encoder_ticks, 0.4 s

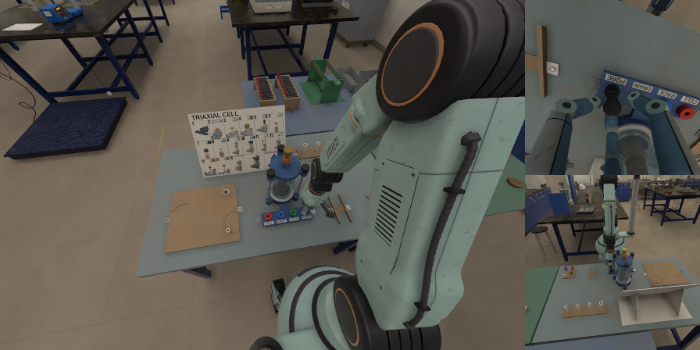R joints 6 22 139 4 13 -87, 307 -31 57, 0 1 -100, 23 97 1, 20, tips 0 -18 146, 15 8 146, -16 9 146. Torso joints 304. Base. Camera 41 198 718, 56 -9 -82, -16 -99 0
2113,2302,3632,2097,2193,1061,20,0,-18,146,15,8,146,-16,9,146,304,0,0,2048

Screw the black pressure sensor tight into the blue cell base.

2110,2301,3632,2092,2193,1634,5,0,-4,139,-3,-1,136,0,-1,136,304,0,0,2048
